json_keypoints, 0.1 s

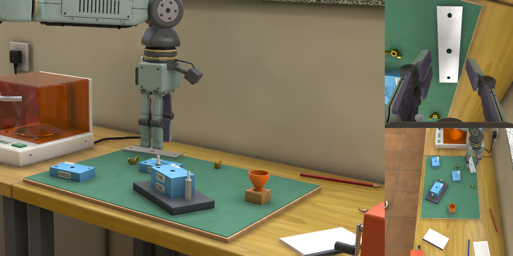R 823 188 48, 0 0 -100, 91 41 0, 50. Camera 52 -766 346, 65 72 -22, 75 -66 3
{"arm": {"points": [823.2, 188.2, 168.1, 791.4, 174.0, 48.1, 854.9, 202.2, 48.1]}}

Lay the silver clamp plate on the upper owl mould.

{"arm": {"points": [822.6, 188.2, 153.7, 791.4, 173.9, 33.6, 855.0, 202.1, 33.8]}}
